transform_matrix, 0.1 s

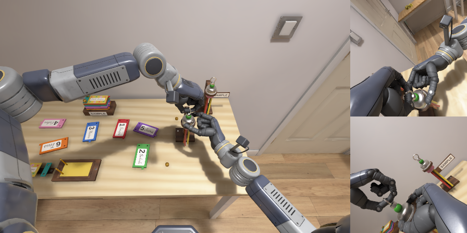R 480 -54 200, 37 93 1, 93 -37 -1, 23, tips 17 20 125, 17 71 125, 7 45 63, -10 43 56, -22 42 51. L 485 -51 240, 1 0 -100, -30 95 0, 0, tips 18 -41 104, 19 -51 107, 7 -44 64, -10 -41 57, -21 -41 52. Base. Head 0 49. Camera 110 -1 655, 65 0 -76, 0 -100 0
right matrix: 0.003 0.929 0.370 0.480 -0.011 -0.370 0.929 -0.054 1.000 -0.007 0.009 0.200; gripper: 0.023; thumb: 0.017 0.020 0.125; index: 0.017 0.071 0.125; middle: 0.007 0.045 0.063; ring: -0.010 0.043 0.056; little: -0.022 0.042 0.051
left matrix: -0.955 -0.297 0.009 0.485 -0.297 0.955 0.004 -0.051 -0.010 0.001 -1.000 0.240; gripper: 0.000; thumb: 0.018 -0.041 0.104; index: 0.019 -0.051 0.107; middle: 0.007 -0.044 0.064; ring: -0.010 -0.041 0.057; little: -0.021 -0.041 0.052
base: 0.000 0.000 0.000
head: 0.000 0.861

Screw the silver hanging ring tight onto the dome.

right matrix: 0.001 0.929 0.370 0.481 -0.009 -0.370 0.929 -0.055 1.000 -0.005 0.008 0.199; gripper: 0.008; thumb: 0.017 0.051 0.115; index: 0.020 0.041 0.114; ring: -0.010 0.043 0.055; little: -0.021 0.041 0.052
left matrix: -0.996 0.091 0.000 0.486 0.091 0.996 0.002 -0.050 0.000 0.003 -1.000 0.239; thumb: 0.020 -0.053 0.098; index: 0.022 -0.037 0.098; middle: 0.007 -0.044 0.063
